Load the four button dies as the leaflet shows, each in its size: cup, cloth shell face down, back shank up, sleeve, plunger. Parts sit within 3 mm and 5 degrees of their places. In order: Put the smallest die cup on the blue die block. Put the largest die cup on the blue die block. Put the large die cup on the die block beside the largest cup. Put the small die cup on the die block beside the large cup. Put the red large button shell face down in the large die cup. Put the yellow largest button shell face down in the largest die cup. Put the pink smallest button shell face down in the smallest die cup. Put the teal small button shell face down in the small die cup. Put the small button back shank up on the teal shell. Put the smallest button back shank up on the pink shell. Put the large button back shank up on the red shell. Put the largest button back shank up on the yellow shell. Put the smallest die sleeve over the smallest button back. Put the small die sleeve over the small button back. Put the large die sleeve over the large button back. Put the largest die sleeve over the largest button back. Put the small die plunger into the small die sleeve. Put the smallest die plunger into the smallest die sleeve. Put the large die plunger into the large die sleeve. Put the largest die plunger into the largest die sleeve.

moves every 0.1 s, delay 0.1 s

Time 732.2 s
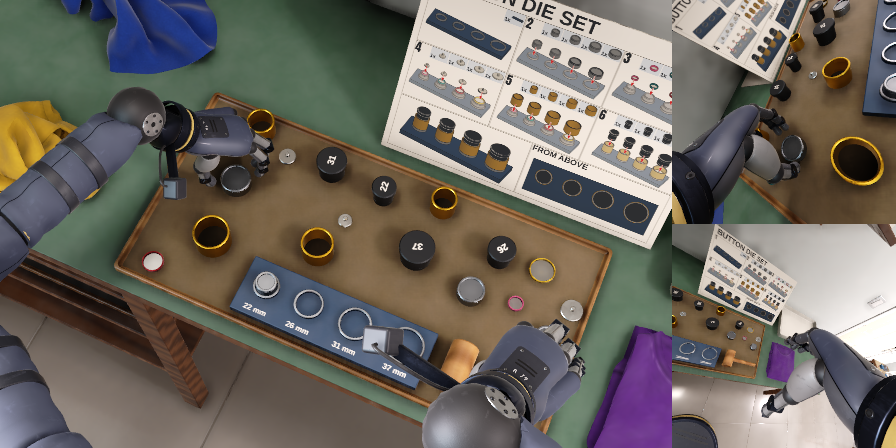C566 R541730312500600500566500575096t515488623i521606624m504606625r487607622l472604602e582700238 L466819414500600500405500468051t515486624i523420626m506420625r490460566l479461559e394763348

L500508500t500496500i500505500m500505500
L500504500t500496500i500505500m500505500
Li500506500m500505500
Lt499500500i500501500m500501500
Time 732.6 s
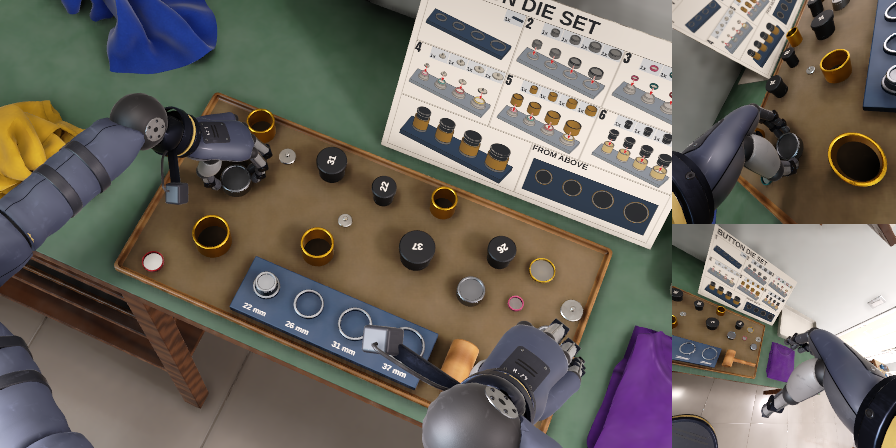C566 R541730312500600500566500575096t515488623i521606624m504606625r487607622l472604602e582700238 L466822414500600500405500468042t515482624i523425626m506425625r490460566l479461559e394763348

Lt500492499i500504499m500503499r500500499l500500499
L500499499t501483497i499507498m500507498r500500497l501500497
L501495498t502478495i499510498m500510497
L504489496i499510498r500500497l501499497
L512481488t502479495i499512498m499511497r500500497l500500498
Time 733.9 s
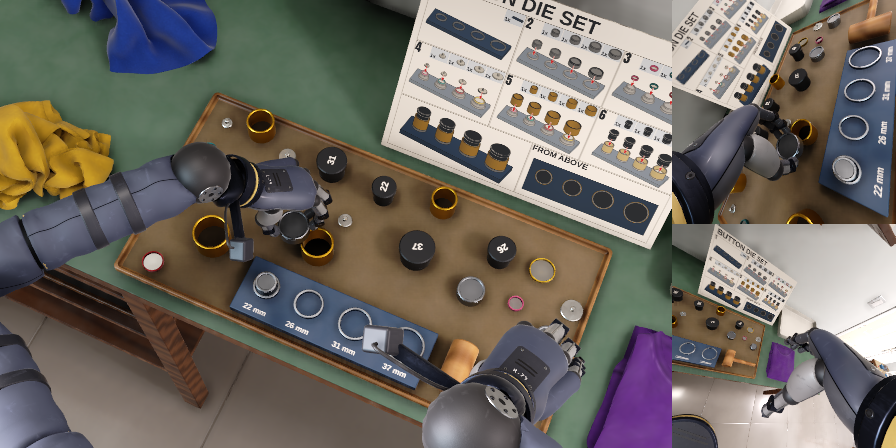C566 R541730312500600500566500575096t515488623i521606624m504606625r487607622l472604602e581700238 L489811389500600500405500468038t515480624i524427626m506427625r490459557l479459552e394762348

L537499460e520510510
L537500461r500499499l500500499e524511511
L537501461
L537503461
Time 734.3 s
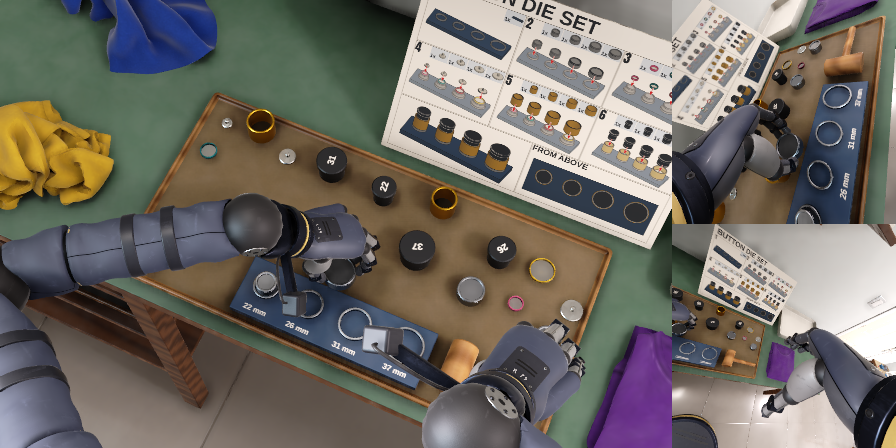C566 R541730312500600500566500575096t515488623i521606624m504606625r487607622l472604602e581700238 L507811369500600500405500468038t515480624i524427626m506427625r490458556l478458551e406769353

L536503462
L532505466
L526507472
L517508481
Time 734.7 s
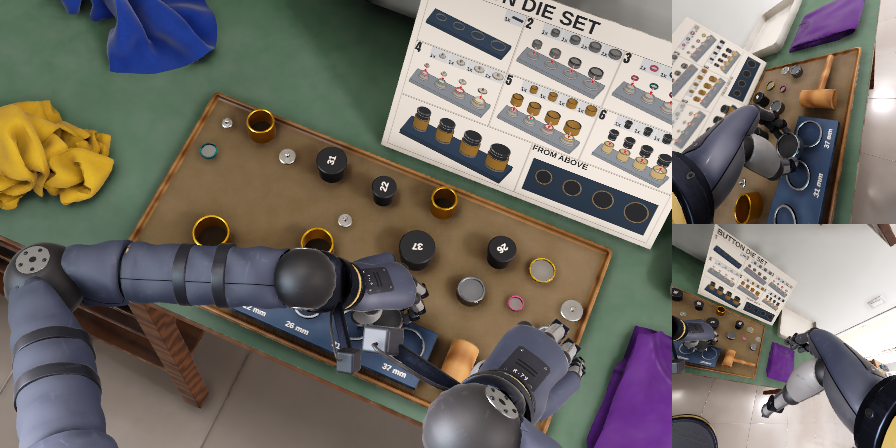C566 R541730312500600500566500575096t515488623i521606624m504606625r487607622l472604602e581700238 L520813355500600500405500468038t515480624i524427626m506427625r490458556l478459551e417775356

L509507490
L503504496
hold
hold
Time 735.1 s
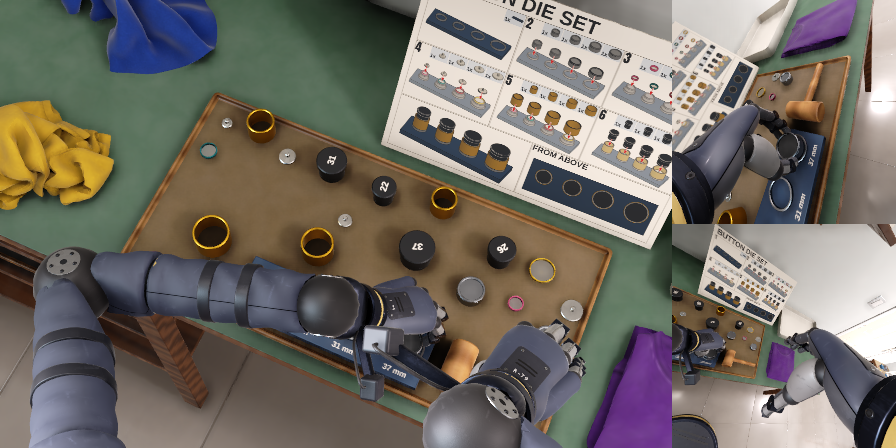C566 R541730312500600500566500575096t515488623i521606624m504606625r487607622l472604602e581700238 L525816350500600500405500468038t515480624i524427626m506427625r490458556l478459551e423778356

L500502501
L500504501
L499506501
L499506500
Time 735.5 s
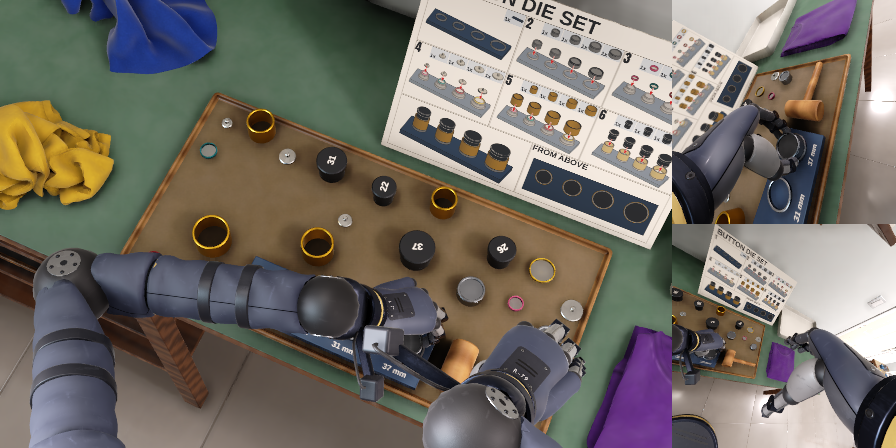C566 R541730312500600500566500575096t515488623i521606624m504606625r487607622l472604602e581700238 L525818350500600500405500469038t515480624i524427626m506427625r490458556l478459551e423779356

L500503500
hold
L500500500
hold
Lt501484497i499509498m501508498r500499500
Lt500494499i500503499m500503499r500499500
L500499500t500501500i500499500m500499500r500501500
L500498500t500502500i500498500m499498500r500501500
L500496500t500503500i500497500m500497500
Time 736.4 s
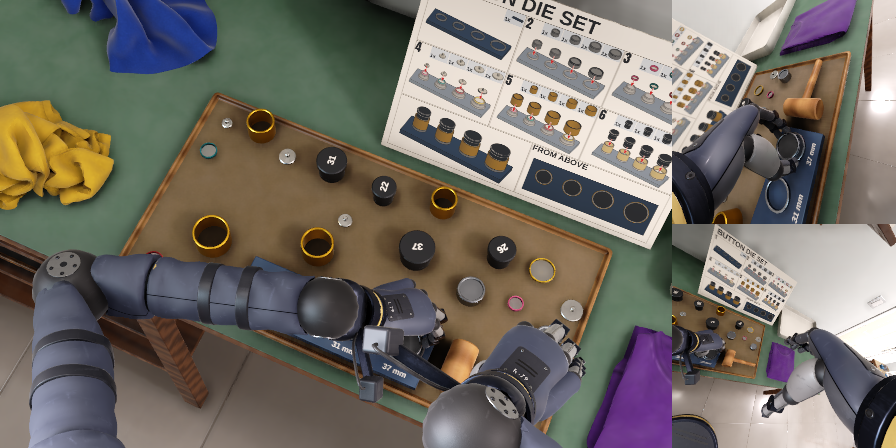C566 R541730312500600500566500575096t515488623i521606624m504606625r487607622l472604602e582700238 L525819350500600500405500468040t515481624i524426625m506426625r490457556l478459551e423779355

L501489501t500504500i500496500m500496500
L505483504500501500500t500504500i500495500m500496500r500500503l501501504
L516482512500505500500t500502500i500497500m500497500r500501504l500501503
L527485523500509500500m501498500r500501507l501502505e525490508
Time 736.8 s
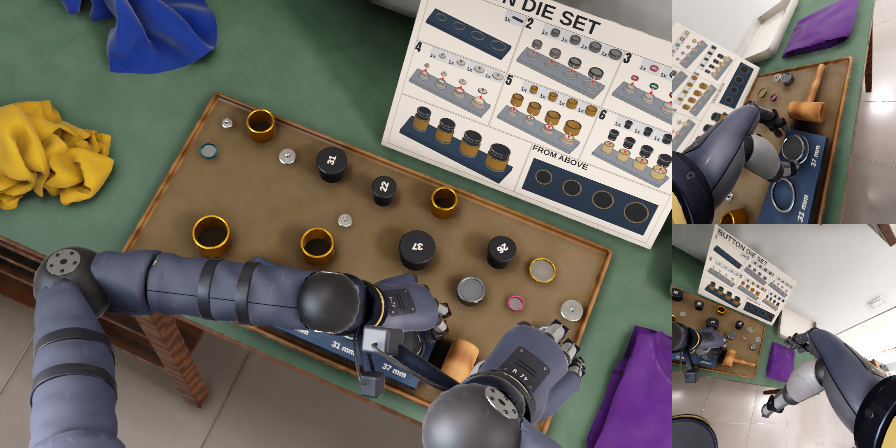C566 R541730312500600500566500575096t515488623i521606624m504606625r487607622l472604602e581700238 L526814351500600500405500469049t515486624i524422626m506422625r490458557l478459552e424778356

L536492531500511500500l500501503e534493507
L540500534500512500500r500501504l500500503
L537509531500511500500r500500502l500500503
L529515525500509499500r500500502l501500502
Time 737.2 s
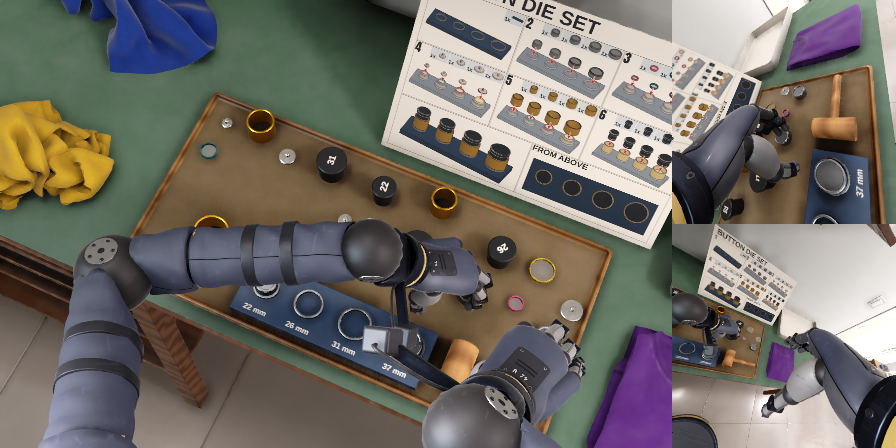C566 R541730312500600500566500575096t515488623i521606624m504606625r487607622l472604602e581700238 L540811363499600500401499484051t515486624i524420626m506420625r490460564l478461557e438775359

L517517514501506499500
L506514506501503499500l501500501
L501508501
hold
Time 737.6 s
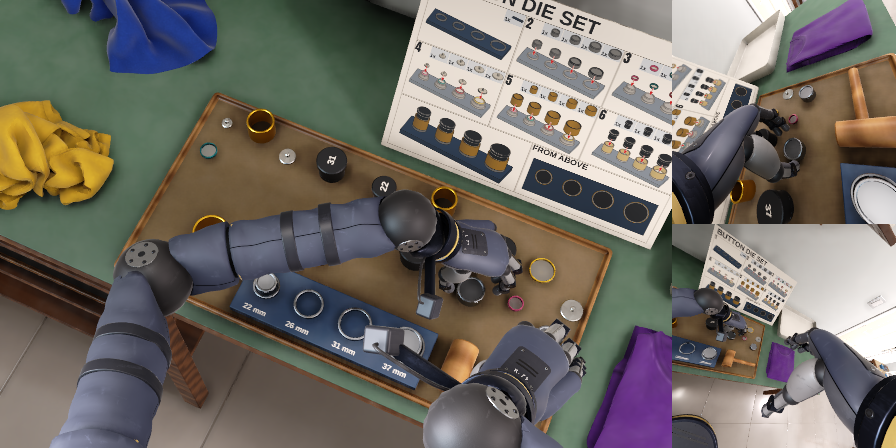C566 R541730312500600500566500575096t515488623i521606624m504606625r487607622l472604602e581700238 L549817370500600500400500494051t515486624i524420626m506420625r490460566l479461559e447777358

hold
hold
L499506501t500495500i500505500m500505500
L499511502
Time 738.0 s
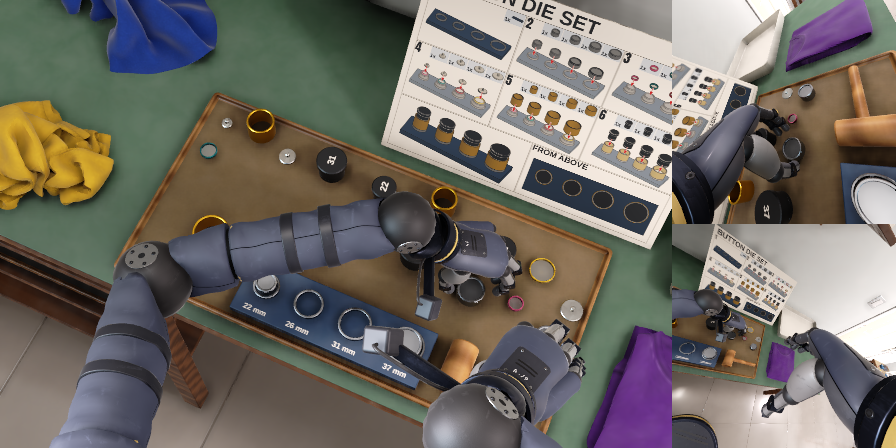C566 R541730312500600500566500575096t515488623i521606624m504606625r487607622l472604602e581700238 L549818370500600500400500494049t515485624i524421626m506421625r490460566l479461559e447778357

L500511501t500495500i500505500m500505500
L501508500t500496500i500506500m500505500
Lt500496500i500506500m500505500
Lt500496500i500506500m500505500
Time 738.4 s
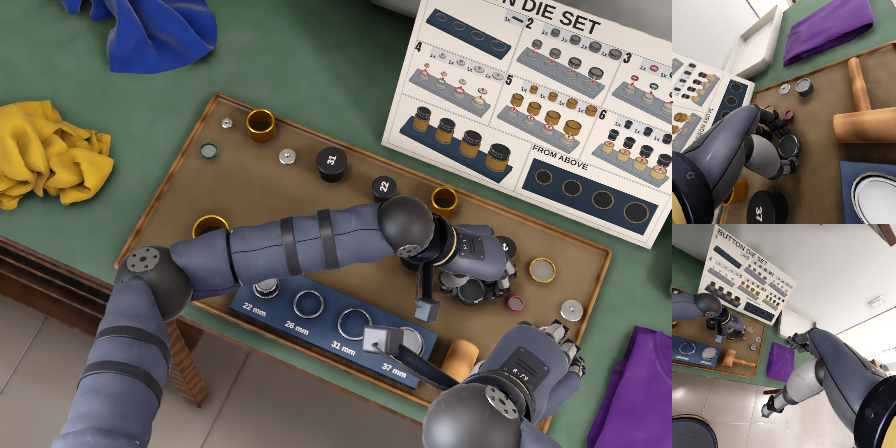C566 R541730312500600500566500575096t515488623i521606624m504606625r487607622l472604602e581700238 L549822370500600500400500494037t515480624i524428626m506427625r490460566l479461559e447780357

Lt500501500i500501500m500505500
Lt500497499i499503499m500502499
L499499500t501488498i499506498m500504498r500500498l500500499
L498495499t502479496i499510498m500507497r500500497l500500497
L494489498t502478495i499511498m499509497
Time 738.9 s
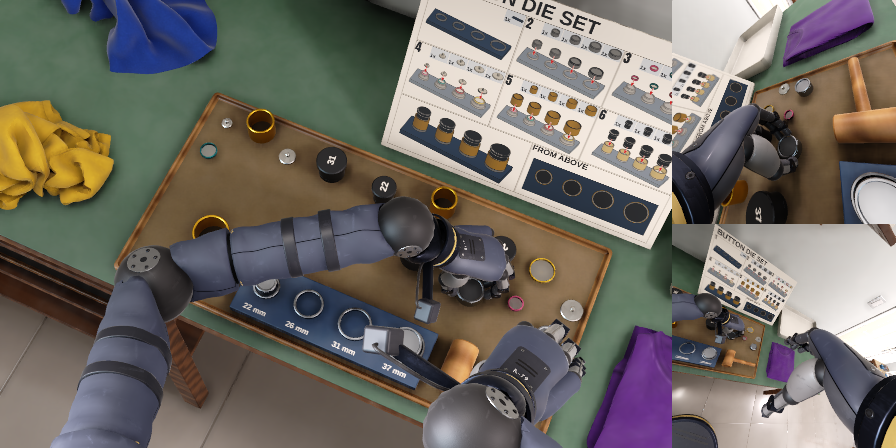C566 R541730312500600500566500575096t515488623i521606624m504606625r487607622l472604602e582700238 L549822370500600500400500494034t515479624i524431625m506431625r490460565l479461559e447780357

L482484494500501500500t501478494i498512497m499510497r500500497l501500497
L468482491500502500500i498513497r500500497
L458485487500503500500m500510497l501499498
L452490485500503500500r500500497l500500498e453489499
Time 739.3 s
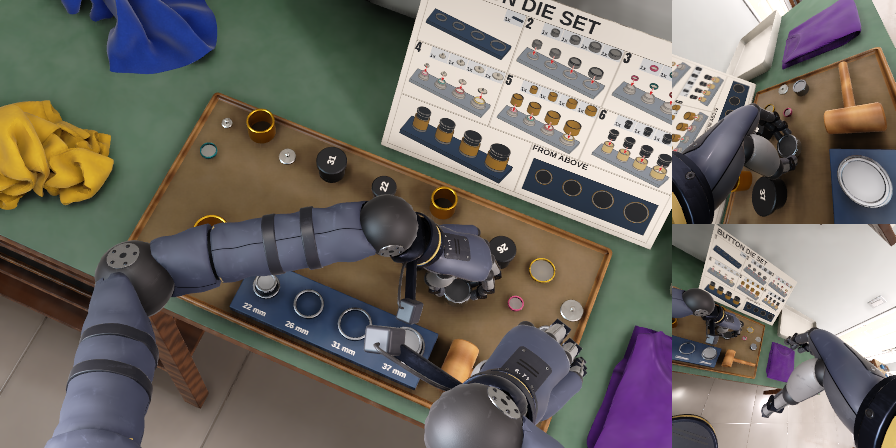C566 R541730312500600500566500575096t515488623i521606624m504606625r487607622l472604602e582700238 L539815367500600501400500496031t515477624i524431626m506431625r490460561l479460555e434777358

L449495484499503501500
L449498484499504501500r500499497l500500498
L455501485
L463502488499502500500
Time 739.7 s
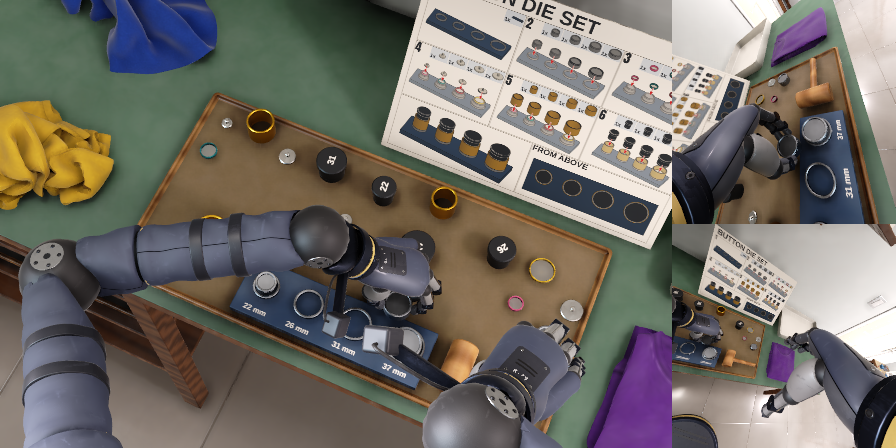C566 R541730312500600500566500575096t515488623i521606624m504606625r487607622l472604602e582700238 L518814361500600501400500501031t515477624i524431626m506431625r490459558l479460553e413772355

L475504492499502500500r499499499l500499499
L486505496
L495503498
Lt503479495r500499499l500499499
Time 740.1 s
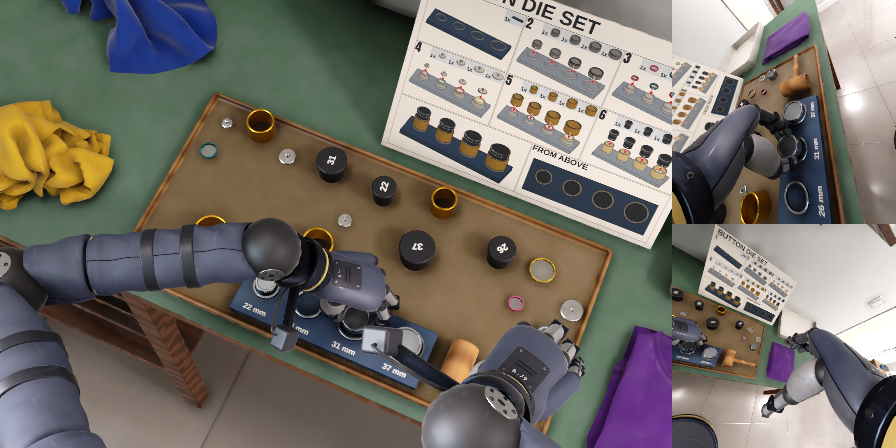C566 R541730312500600500566500575096t515488623i521606624m504606625r487607622l472604602e582700238 L508816358500600500400500503031t515477624i524431626m506431625r490458557l479459552e405770352

hold
hold
L500502500
L501505500
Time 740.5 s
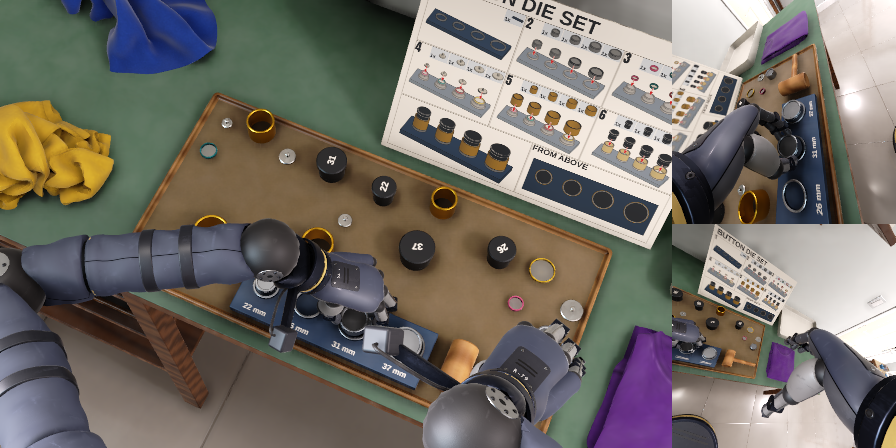C566 R541730312500600500566500575096t515488623i521606624m504606625r487607622l472604602e582700238 L508816358500600500400500503031t515478624i524431626m506431625r490458556l478458551e405770352

L501506500
L500506500
hold
L500501500
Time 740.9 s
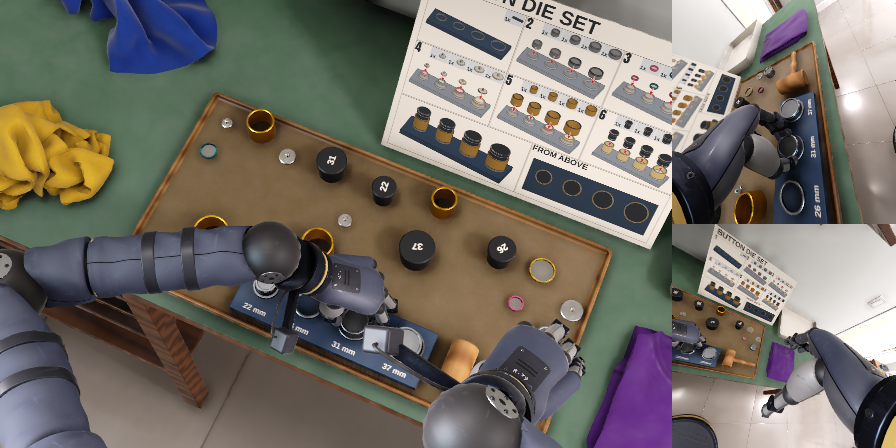C566 R541730312500600500566500575096t515488623i521606624m504606625r487607622l472604602e581700238 L508818358500600500400500503031t515478624i524431626m506431625r490458556l478458551e405771352

hold
hold
L500499500t501483496i499509498m500507498
L500498500t500494499i500503499m500502499
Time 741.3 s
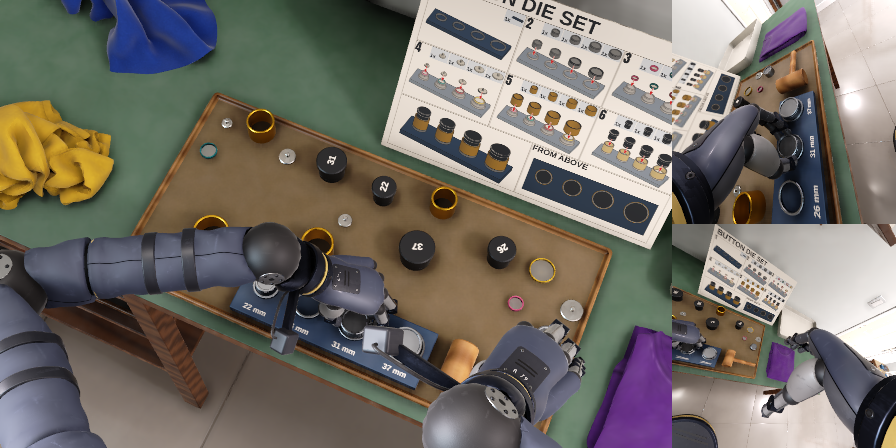C566 R541730312500600500566500575096t515488623i521606624m504606625r487607622l472604602e581700238 L508819358500600500400500503031t515478624i524431626m506432625r490458556l478458551e405771352

L500497500t500501500i500499500m500499500
L500495500t500502500i500498500m500498500
L501490500t500503500i500497500m500497500
L505484499t500504500i500496500m500496500
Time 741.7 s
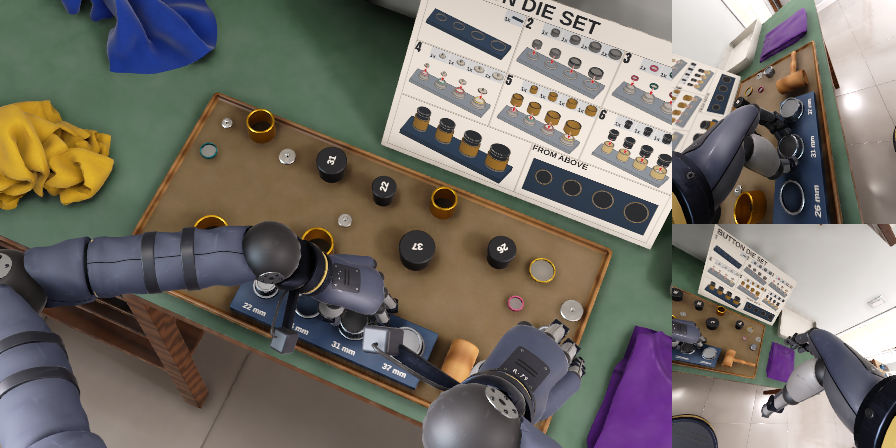C566 R541730312500600500566500575096t515488623i521606624m504606625r487607622l472604602e581700238 L508817358500600500400500503036t515480625i525429626m506429625r490458556l478458551e406770353

L517482498i499494500m500495500r500500503l500502504
L530484497t500502500r500501504l500501503
R501500500 L543491497r500500505l501502506
L552497496t500499500m500499500r500500504l500500503
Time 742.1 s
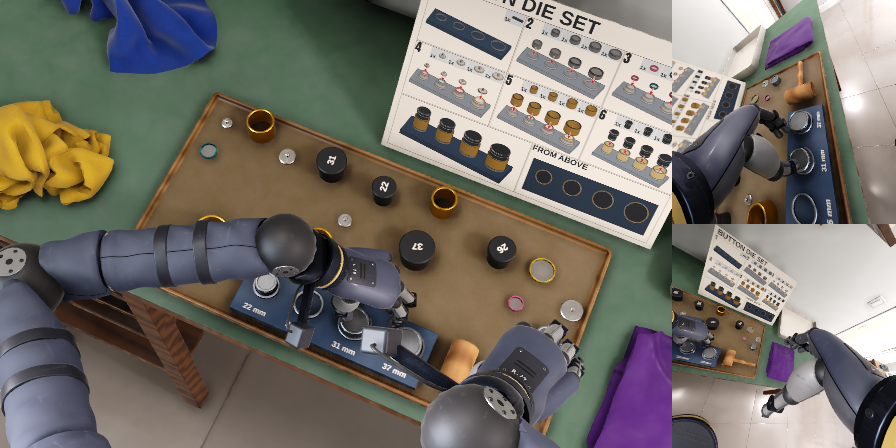C566 R541730312500600500566500575096t515488623i521606624m504606625r487607622l472604602e581700238 L515811357500600500400500503044t515484625i524424626m506425625r490458559l478460554e413772355

L555499495r500500503l500500503e555508509
L555500496i500501500r500500502l500500502
L555500496r500500502
L555502495
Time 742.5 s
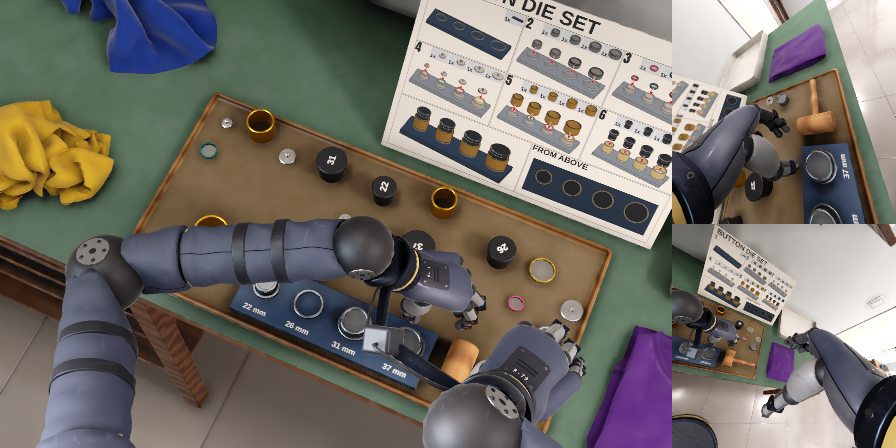C566 R541730312500600500566500575096t515488623i521606624m504606625r487607622l472604602e581700238 L541810355499600499400499503044t515483625i524423626m506424625r490458563l478460558e442776358

L555504495r500501501l501500501
L554506496r500501501
L548510497
L538514497501500499500r500501501l500501501
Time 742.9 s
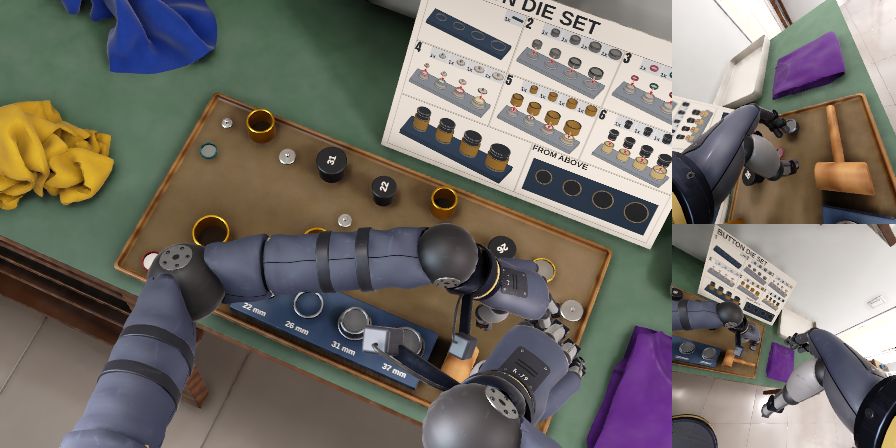C566 R541730312500600500566500575096t515488623i521606624m504606625r487607622l472604602e581700238 L562812353499600499400499503044t515483625i524424626m506424625r490459565l479460559e460777355

L523514498
L510512500
L502507501
hold
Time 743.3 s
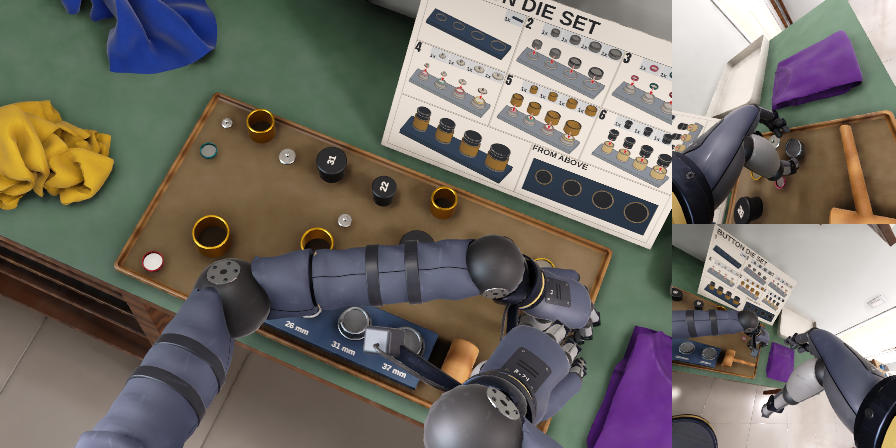C566 R541730312500600500566500575096t515488623i521606624m504606625r487607622l472604602e581700238 L573817352500600500400500503044t515483625i524424626m506424625r490460566l479461560e471778351

L500500500
hold
L500501500t500495500i500505500m500504500
L500506500i500506500m500505500
L500511500t500495500i500506500m500505500
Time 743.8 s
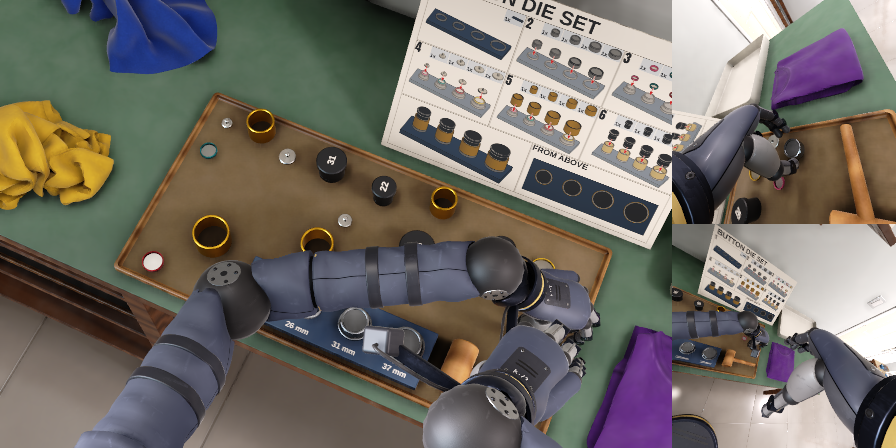C566 R541730312500600500566500575096t515488623i521606624m504606625r487607622l472604602e581700238 L573818352500600500400500503042t515482625i524425626m506424625r490460566l479461560e471778351

L500511500t500495500i500506500m500505500
L500507500t500495500i500506500m500505500
L500504500t499500500i500507500m500505500
Lt500501500i500501500m500505500
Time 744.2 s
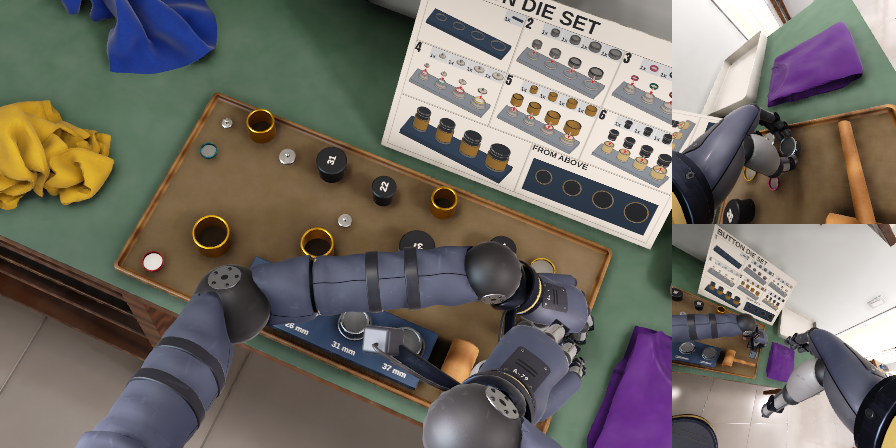C566 R541730312500600500566500575096t515488623i521606624m504606625r487607622l472604602e581700238 L574822352500600500400500503029t515477625i524433626m506432625r490460566l479461560e470780350

Lt500493498i500504498m500502499
Lt501483496i499507498m500504498r500500498l501499498
L499500500t502478494i499510497m500507497r500500497
L498495500r500500497l501500497
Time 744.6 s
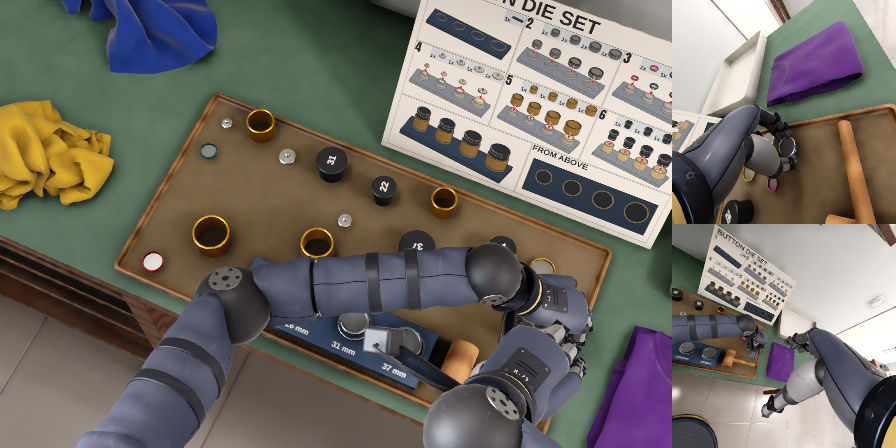C566 R541730312500600500566500575096t515488623i521606624m504606625r487607622l472604602e581700238 L574822352500600500400500503028t515476624i524434625m506433625r490460565l479461559e470781350

L496489501i498511497m500509497r500500497l501500497
L486481502r500500497e486491509
L473476504t502480495r500500497l500500498e474490513
L461478506t502478494i498512496m500510496r500500497l500500498e463492514
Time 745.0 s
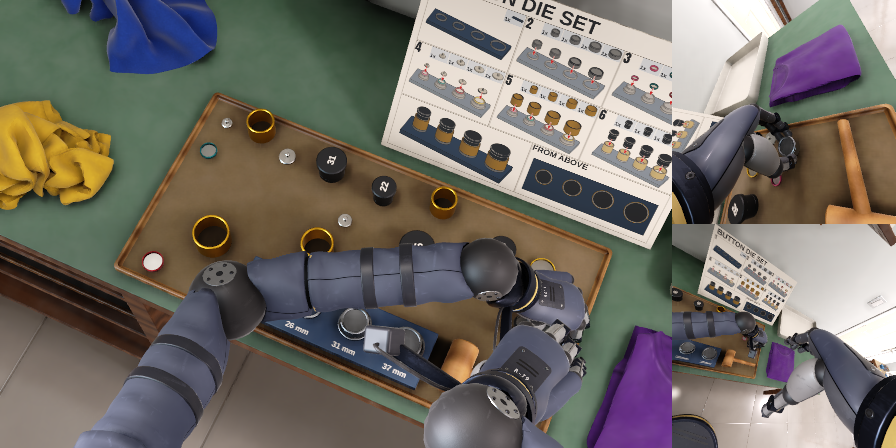C566 R541730312500600500566500575096t515488623i521606624m504606625r487607622l472604602e581700238 L571818353500600500400500503026t515475624i524434626m506433625r490460561l479461556e468779352

L453483507l500500498
L450488507r500499497l500499498
L449491507i498511497l500499498
L448494507
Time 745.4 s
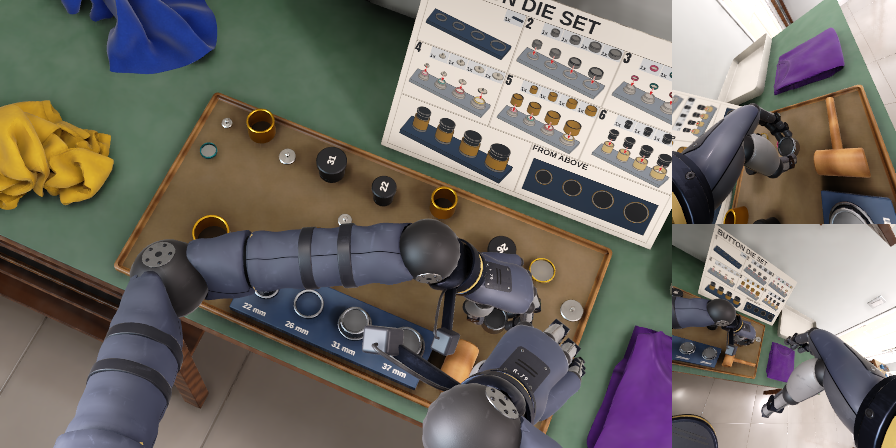C566 R541730312500600500566500575096t515488623i521606624m504606625r487607622l472604602e582700238 L552810356500600500400500502026t515475624i524435625m506433625r490460558l479460553e449776358

L448496507
L448497508r499499499l500499499
L448498508
L448499507
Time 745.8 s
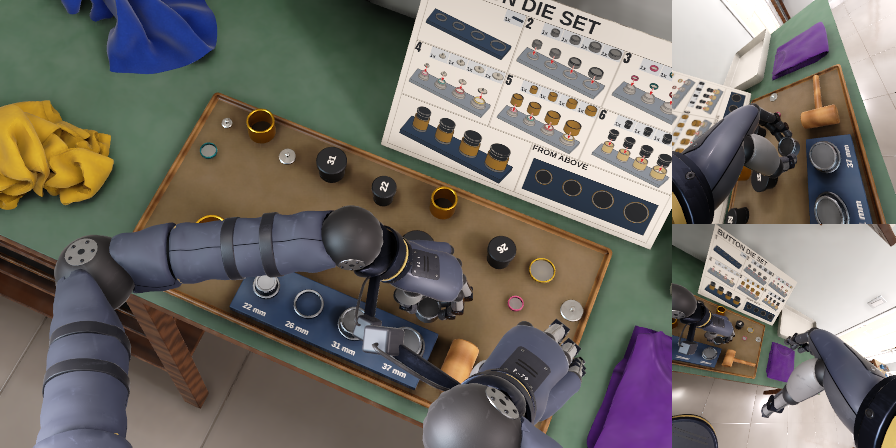C566 R541730312500600500566500575096t515488623i521606624m504606625r487607622l472604602e582700238 L530808359500600501400500503026t515475624i524434626m506433625r490459557l479459552e427774358

L448500507t503478494r500498499
L448503508
L450506507
L458510506
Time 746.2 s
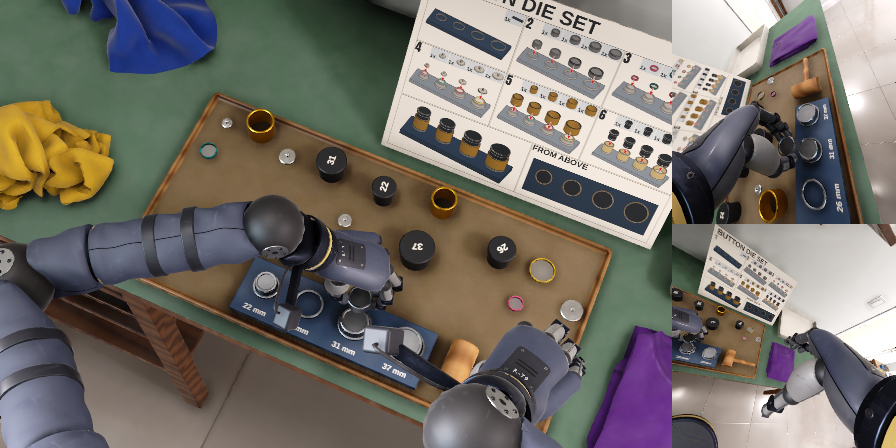C566 R541730312500600500566500575096t515488623i521606624m504606625r487607622l472604602e582700238 L504809363500600500400500503026t516475624i524434626m506433625r490457556l478459551e400766351

L467514505
L481514503
L492511501
L498506500
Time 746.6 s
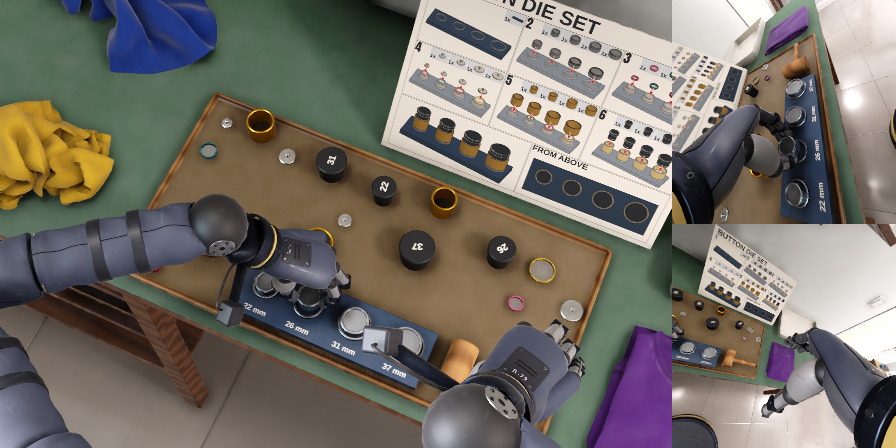C566 R541730312500600500566500575096t515488623i521606624m504606625r487607622l472604602e582700238 L493815365500600500400500503026t516475624i524434626m506433625r490457555l478459551e392763347

L500502500
hold
hold
L500502500
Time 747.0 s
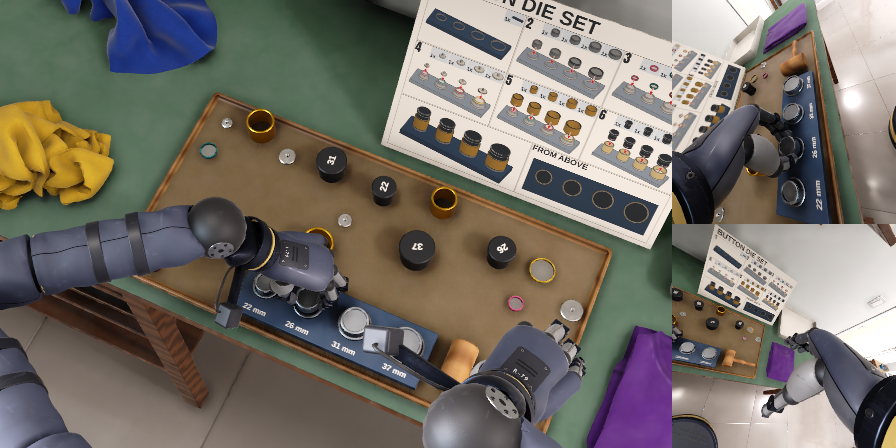C566 R541730312500600500566500575096t515488623i521606624m504606625r487607622l472604602e582700238 L492816365500600500400500503026t516475624i524434626m506433625r490457555l478459551e392763347

L501504499
L501506499
L500506499
hold
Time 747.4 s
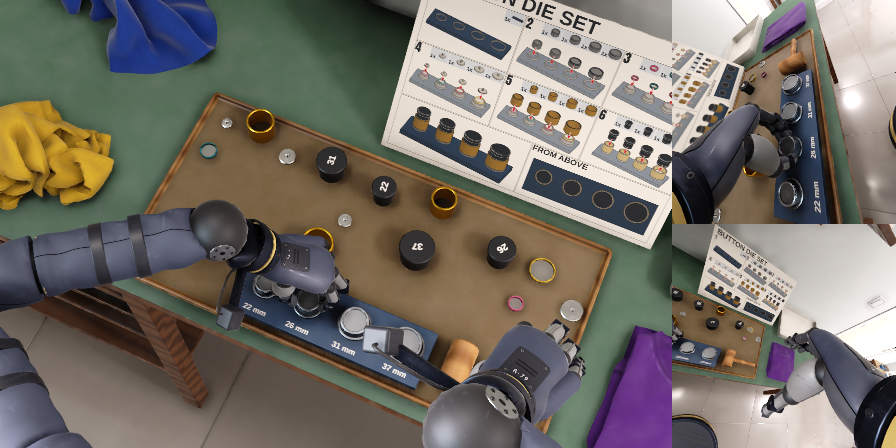C566 R541730312500600500566500575096t515488623i521606624m504606625r487607622l472604602e582700238 L493818365500600500400500503026t516475624i524434626m506433625r490457555l478459551e393763347

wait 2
Lt501489497i499506498m500505498
L500499500t500499500i500501500m500501500
L500497500t500501500i500498500m500499500
L500495500t500502500i500497500m500497500
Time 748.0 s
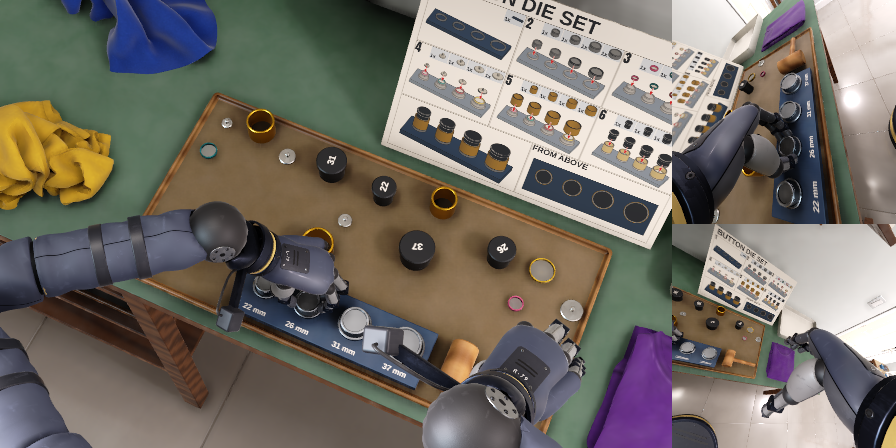C566 R541730312500600500566500575096t515488623i521606624m504606625r487607622l472604602e582700238 L492818365500600500400500503029t516477625i524433626m506432625r490457555l478459551e392763347

L500491500t500503500i500496500m500496500
L499487500t500506500i500492500m500493500r500501502l500501502
L497480500t500504500i500494500m500495500r500504503l501503503
L495476501r500501505l501502505
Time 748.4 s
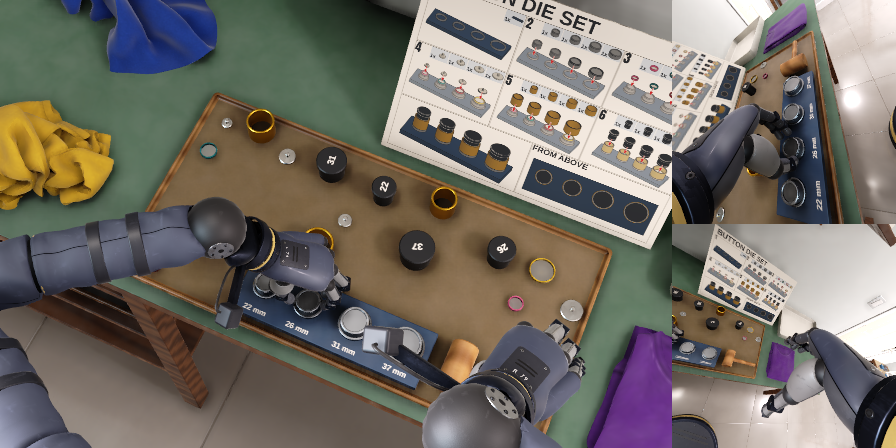C566 R541730312500600500566500575096t515488623i521606624m504606625r487607622l472604602e582700238 L492815365500600500400500503037t516480625i524428626m506428625r490457556l478459551e392762347

L494480502t499500500r500501504
L495489501i499500500r500500506
L497495501l500500502
Lr500500504
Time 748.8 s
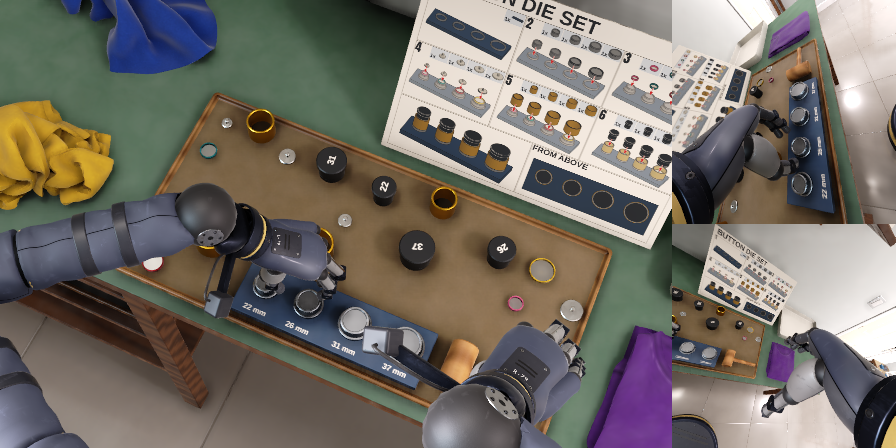C566 R541730312500600500566500575096t515488623i521606624m504606625r487607622l472604602e582700238 L490807366500600500400500503042t515482625i524425626m506425625r490460562l479461556e390759346

Ll500500502
hold
Ll501500502
Lt500503501i500495501m499504498
Lt500512501i497485501m499517488
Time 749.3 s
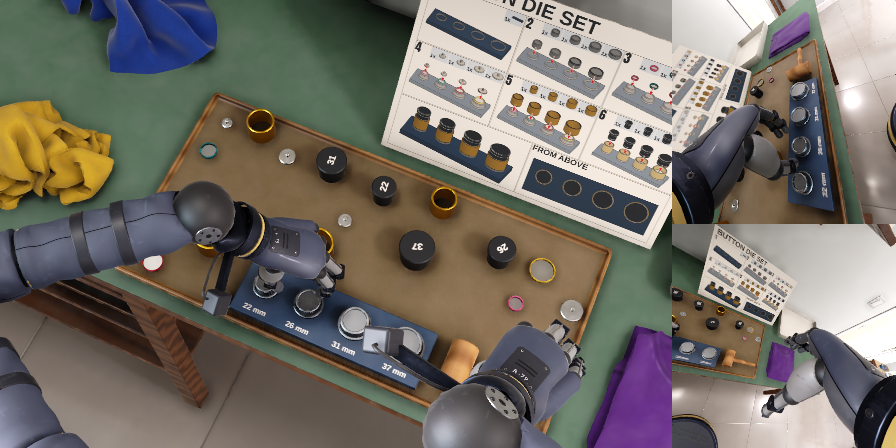C566 R541730312500600500566500575096t515488623i521606624m504606625r487607622l472604602e582700238 L490807366500600500400500503043t515483625i523424626m506426625r490460566l479461559e390759346

Lt500522500i495476500m499530468
Lt500524498i494478498m500525459
Lt500519497i494485496m501513468
Lm501502482
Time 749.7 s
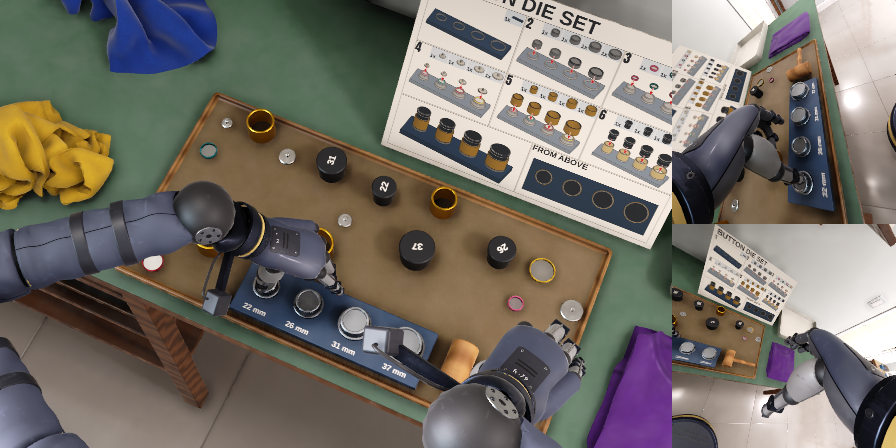C566 R541730312500600500566500575096t515488623i521606624m504606625r487607622l472604602e582700238 L490807366500600500400500503063t515506625i518398625m505456587r490460566l479461560e390759346

Lm501500492
Li500497499
Lm500500498
L498500500t500487502i500507501
L493500502t501484501i500512501
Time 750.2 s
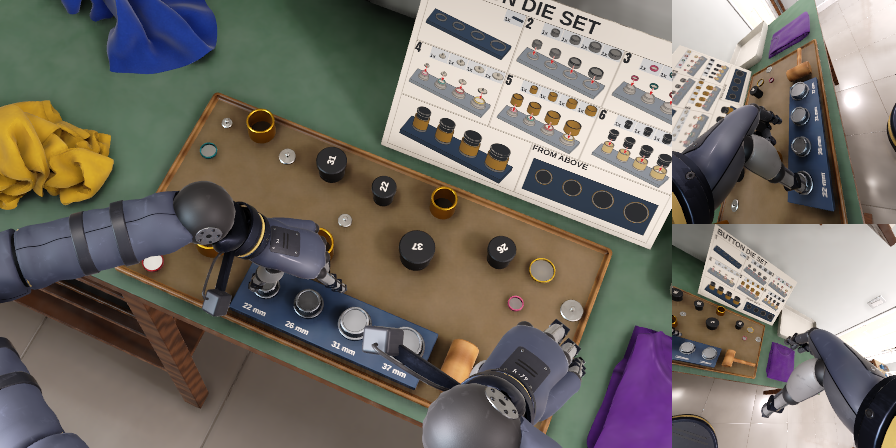C566 R541730312500600500566500575096t515488623i521606624m504606625r487607622l472604602e582700238 L490807366500600500400500503071t515512623i515397625m506456575r490460566l479461560e390759346

L485499505t500485498i500511500
L475499508500501500500t500490492i500505498
L467500510500503500500t501488484i500507488
L461500512500504500500t501490485i501511482
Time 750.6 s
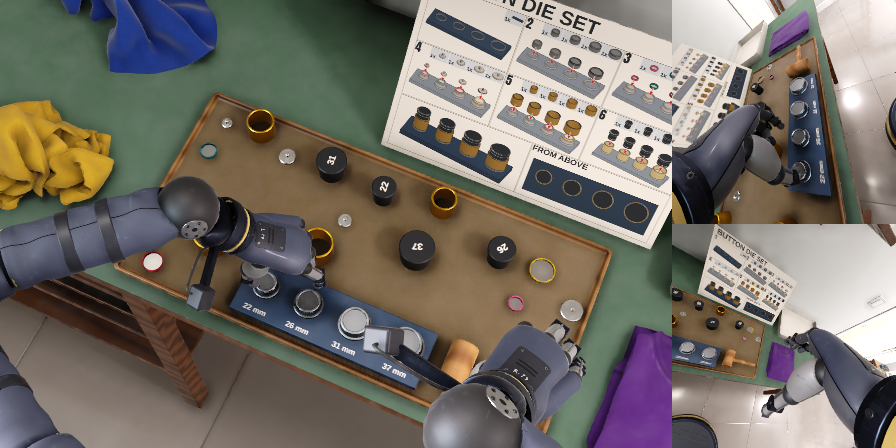C566 R541730312500600500566500575096t515488623i521606624m504606625r487607622l472604602e582700238 L482807369500600500400500504043t515492619i515411625m506456574r490460566l479461560e384753341

L458500513500504500500t500496491i501510484
L457500513500503500500t500496496i500503492
L458501513500503500500t499500500i499499500e486485484
L458503514500504500500t500496499i500503499m500500499r500500499l500500499e491488487
